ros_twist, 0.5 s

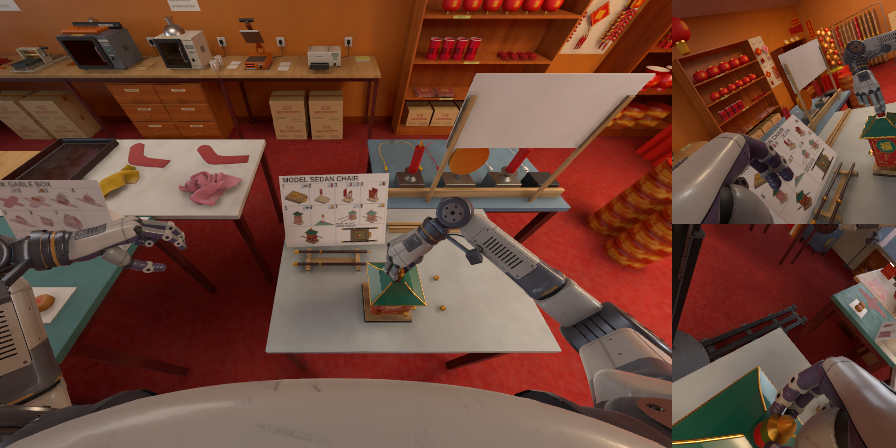R 414 -176 1040, 0 0 -100, -35 94 0, 19, tips 15 27 124, 24 62 125, 7 61 126, -10 40 63, -21 39 56. L 370 352 1204, 10 -47 -87, -65 64 -42, 46, tips 15 -16 124, 24 -77 125, 6 -77 125, -10 -41 66, -22 -39 60. Base. Head 0 51. Camera 127 1 1612, 63 0 -78, 0 -100 0

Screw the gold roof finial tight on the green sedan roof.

right_twist: {linear: {x: 0.000, y: 0.001, z: 0.000}, angular: {x: -0.01, y: 0.00, z: -2.12}}
right_gripper: {position: 0.004}
right_thumb: {thumb_x: 0.002, thumb_y: 0.012, thumb_z: -0.005}
right_index: {index_x: -0.001, index_y: -0.006, index_z: -0.002}
right_middle: {middle_x: 0.000, middle_y: -0.005, middle_z: -0.002}
right_ring: {ring_x: 0.000, ring_y: 0.001, ring_z: -0.008}
right_little: {little_x: -0.001, little_y: 0.000, little_z: -0.005}
left_twist: {linear: {x: 0.000, y: 0.000, z: 0.000}, angular: {x: 0.00, y: 0.00, z: 0.00}}
left_gripper: {position: 0.047}
left_thumb: {thumb_x: 0.000, thumb_y: 0.000, thumb_z: 0.000}
left_index: {index_x: 0.000, index_y: 0.000, index_z: 0.000}
left_middle: {middle_x: 0.000, middle_y: 0.000, middle_z: 0.000}
left_ring: {ring_x: 0.000, ring_y: 0.000, ring_z: 0.000}
left_little: {little_x: 0.000, little_y: 0.000, little_z: 0.000}
cmd_vel: {linear: {x: 0.000, y: 0.000}, angular: {z: 0.000}}
head: {pan: 0.00, tilt: 0.00}
